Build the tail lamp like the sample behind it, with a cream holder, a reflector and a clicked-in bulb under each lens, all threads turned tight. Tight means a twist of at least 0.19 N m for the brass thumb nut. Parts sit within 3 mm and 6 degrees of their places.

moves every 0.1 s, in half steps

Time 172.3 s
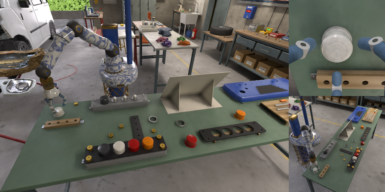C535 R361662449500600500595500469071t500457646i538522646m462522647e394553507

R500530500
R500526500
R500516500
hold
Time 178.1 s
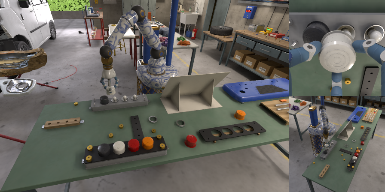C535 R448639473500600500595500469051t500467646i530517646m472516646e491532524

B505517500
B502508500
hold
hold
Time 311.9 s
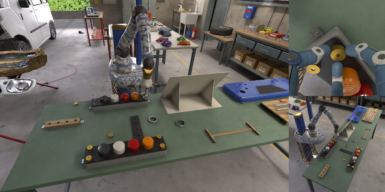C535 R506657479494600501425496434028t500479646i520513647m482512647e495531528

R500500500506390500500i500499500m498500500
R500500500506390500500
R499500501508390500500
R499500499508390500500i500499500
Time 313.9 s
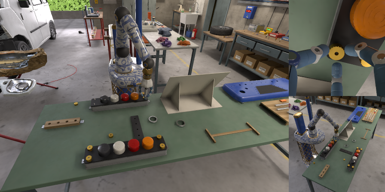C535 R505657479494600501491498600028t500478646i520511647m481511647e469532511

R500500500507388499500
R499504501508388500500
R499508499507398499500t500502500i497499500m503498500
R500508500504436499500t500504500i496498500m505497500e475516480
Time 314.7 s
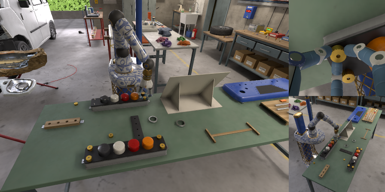C535 R506659479494600501422494562020t500483647i518511647m486508647e461536504

Rt500504497i491494496m507496496
R500500500500508500500t500507496i487492494m510494494
R500500500497548500500
R500500500494592500500m510495495
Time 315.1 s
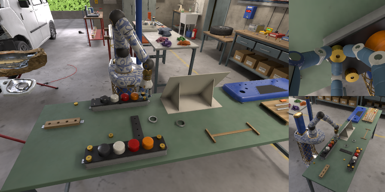C535 R505659479494600502439495579018t500483646i517509647m486508646e462536505

R500500500493616501500t500507497i487493494m510494495
R500498500493620501500t500509496i486493493m512494494
R500498500492620500500t500510495i485493492m513494493
R500498503492620500500t500511495i484493492
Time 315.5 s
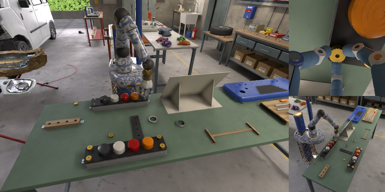C535 R505659478495600501521500598018t500483646i517508647m487507646e469533509

R500498503493620501500
R500498503493620501500t500511495i485494493
R500498503493618501500
R500498503493620501500
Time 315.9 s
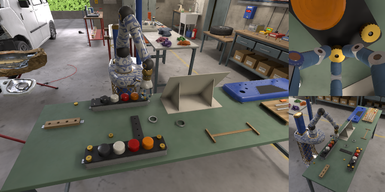C535 R505659478495600501589504546018t500482647i516508646m486506646e475532513

R501498504493620501500
R501498504493620501500
R501498504493620501500
R503498506493618501500i488494494
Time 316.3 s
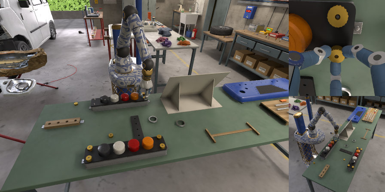C535 R505659478494600501592506461018t500482647i515509646m485506646e481531517

R504498504493618501500
R504498504493620501500
R504498504492620500500
R504498504492618500500t500512494i490492494m516496492
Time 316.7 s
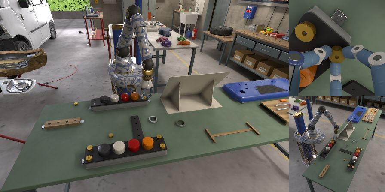C535 R505659478494600501528502404018t500483646i514510646m484507647e486531520

R506498503494618500500
R506498503494618500500
R506496500493620501500
R506496500493620501500t500510495i490490494m517494491
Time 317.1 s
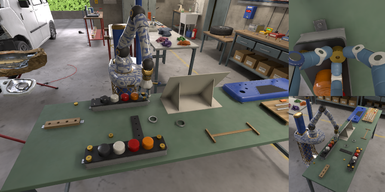C535 R505659479494600502445498417018t500484646i515510646m485508647e492531524

R506498500492620500500
R506498500492620500500e537508526
R506496500493618501500
R504496499493610501500t500507497i490493495m512494494
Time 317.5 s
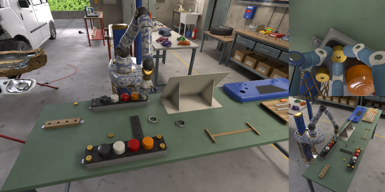C535 R505659479494600502401494489018t500485645i517510647m486510647e499533528

R503492500494572500500t500502499i496497498m504497498
R503486500497520500500t500499500i499500500m499499500
R501488499503458500500t500498500i500500499m498500500
R500494500506412500500t500497500i500501499m498501500
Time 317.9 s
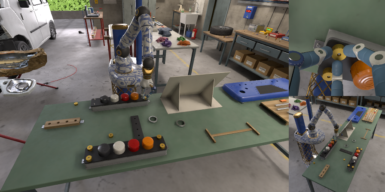C535 R506658479494600501401494488020t500483645i517510646m485510647e500533530

R497500500507392501500t500497500i502502500m497502500
R499500501507388501500t500497500i502501500m496502500
R500500500507388499500
R500500500507390499500t500498501
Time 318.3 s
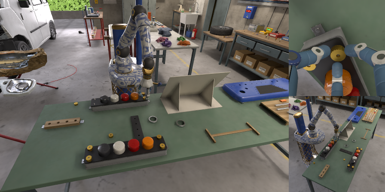C535 R505658479494600501441497420026t500480645i519511646m481512647e494531527

R499500499507390499500t500498501m499500500
R500500500508390500500
R500500500508390500500
R500500500507388499500t500499500
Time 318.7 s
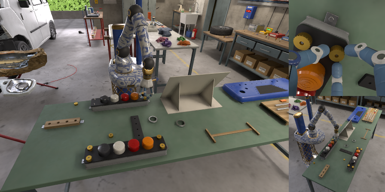C535 R506658479494600501518502402028t500478646i519511646m481512647e488530523

R500500500507388499500
R500500500507390499500
R500500500506390500500
R500500500506390500500
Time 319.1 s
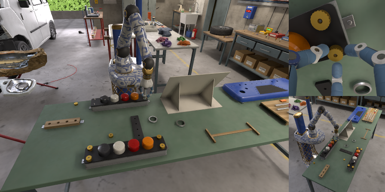C535 R506658479494600501584505446028t500478646i519511646m481512647e483530520

R500498500507390499500
R499500499508390500500
R497500500508390500500
R499500501507388499500
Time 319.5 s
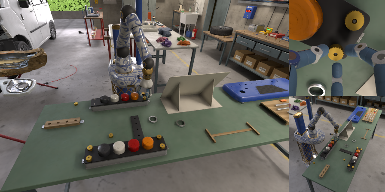C535 R505658479494600502597505524028t500478646i519511646m481512647e478530516

R500500500507388499500
R500500500506388500500
R500500500506390500500
R499500501507390499500
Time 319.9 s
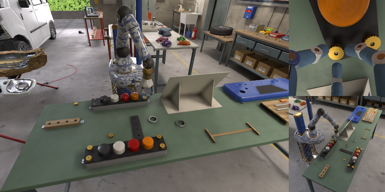C535 R505658479494600501549502587028t500478646i519511646m481512647e472531513

R500500500507390499500
R500500500507390499500
R500500500506390500500e479508484
R499502501507388501500
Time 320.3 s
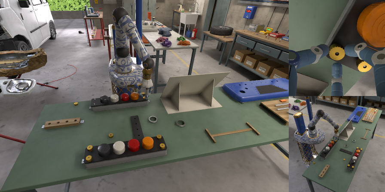C535 R505658479494600501470497595028t500478646i519511646m481512647e467533509

R500504500508388500500
R500506500507396499500t500502500i498499500m503498500
R500508500504436499500t500504500i496498500m504497500
R501506501501476499500t500504500i496498500m505497500
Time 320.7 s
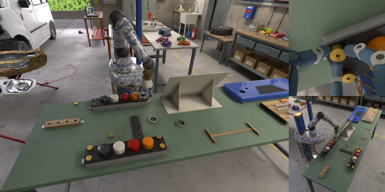C535 R505659479494600501421494562023t500480646i518511647m483510647e462536505

R500502500t500504500i501500500m505497500
Rt500504501m505497500
Rt500502500m501500499
Rt500503498i493496497m506497497
Rt500506496i488493495m510494494
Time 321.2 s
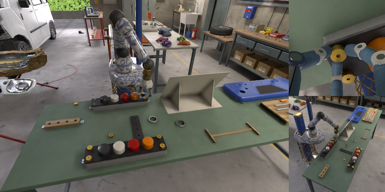C535 R505659479494600501421495561020t500483646i518511646m486508647e462536505

Rt500507496i488493495
Rm510495495
Ri490494496
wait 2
R500500500497544500500
R500500500494590500500
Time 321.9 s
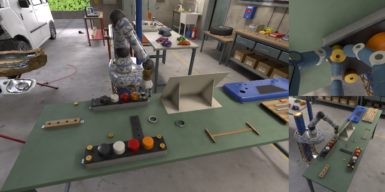C535 R505659479494600501436495577018t500483646i517510647m487508646e463536505

R500498500493610501500
R500498500493612501500t500508496i487494494m511494494
R500498500493612501500t500510495i485494493m512494493
R499498501493610501500m513494493
